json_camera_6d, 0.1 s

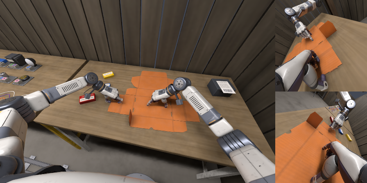R 123 91 699, -1 66 75, -99 -10 8, 71, tips 15 -13 122, 15 103 124, 6 44 75, -10 40 67, -21 39 60. L -155 79 731, 7 67 74, -99 -5 13, 29, tips 16 -16 107, 16 -77 107, 6 -43 74, -10 -40 66, -22 -39 59. Base. Camera 592, 0 -67 -74
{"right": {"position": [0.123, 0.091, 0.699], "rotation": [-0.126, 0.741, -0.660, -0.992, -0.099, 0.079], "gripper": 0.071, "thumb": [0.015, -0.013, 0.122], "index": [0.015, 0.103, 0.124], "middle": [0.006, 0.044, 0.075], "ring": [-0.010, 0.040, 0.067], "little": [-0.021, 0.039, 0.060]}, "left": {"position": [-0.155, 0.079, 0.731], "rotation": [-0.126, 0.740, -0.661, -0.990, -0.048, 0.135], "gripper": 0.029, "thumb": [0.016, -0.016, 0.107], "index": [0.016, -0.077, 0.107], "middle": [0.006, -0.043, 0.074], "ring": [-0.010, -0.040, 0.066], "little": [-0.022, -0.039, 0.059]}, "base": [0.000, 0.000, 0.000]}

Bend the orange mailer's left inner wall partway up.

{"right": {"position": [0.126, 0.101, 0.709], "rotation": [-0.132, 0.733, -0.667, -0.991, -0.099, 0.088], "gripper": 0.057, "thumb": [0.018, -0.008, 0.124], "index": [0.016, 0.091, 0.127], "middle": [0.006, 0.044, 0.075], "ring": [-0.010, 0.040, 0.067], "little": [-0.021, 0.039, 0.060]}, "left": {"position": [-0.149, 0.080, 0.734], "rotation": [-0.126, 0.737, -0.664, -0.990, -0.047, 0.136], "gripper": 0.030, "thumb": [0.016, -0.016, 0.107], "index": [0.016, -0.078, 0.107], "middle": [0.006, -0.044, 0.074], "ring": [-0.010, -0.040, 0.066], "little": [-0.021, -0.039, 0.059]}, "base": [0.000, 0.000, 0.000]}
